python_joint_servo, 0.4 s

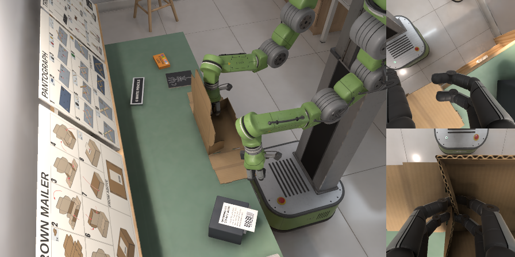R joints -13 7 12 88 129 136 52, 481 -101 813, 1 1 -100, -1 100 1, 0, tips 18 2 141, 18 16 142, -18 7 140, -18 -7 142. L joints 6 -19 57 63 112 139 -5, 422 290 834, -15 22 -96, 55 83 10, 66, tips 18 -21 115, 18 -103 129, -18 -104 128, -18 -17 119. Torso joints 734. Base. Camera 823 894 1919, -17 -63 -76, -96 27 -1
right.servo_j([-0.232, 0.121, 0.211, 1.543, 2.254, 2.377, 0.900])
right.gripper.move(0.000)
right.move_thumb(0.018, 0.002, 0.141)
right.move_index(0.018, 0.016, 0.142)
right.move_middle(-0.018, 0.007, 0.140)
right.move_ring(-0.018, -0.007, 0.142)
left.servo_j([0.097, -0.333, 0.999, 1.100, 1.962, 2.431, -0.093])
left.gripper.move(0.066)
left.move_thumb(0.018, -0.021, 0.115)
left.move_index(0.018, -0.103, 0.129)
left.move_middle(-0.018, -0.104, 0.128)
left.move_ring(-0.018, -0.017, 0.119)
torso.move(0.734)
base.move(0.000, 0.000, 0.000)

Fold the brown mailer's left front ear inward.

right.servo_j([-0.235, 0.124, 0.184, 1.530, 2.283, 2.329, 0.940])
right.move_thumb(0.018, 0.011, 0.137)
right.move_index(0.018, 0.007, 0.140)
right.move_middle(-0.018, -0.001, 0.137)
right.move_ring(-0.018, 0.001, 0.139)
left.servo_j([0.028, -0.274, 0.898, 1.183, 2.005, 2.407, 0.251])
left.move_index(0.018, -0.104, 0.127)
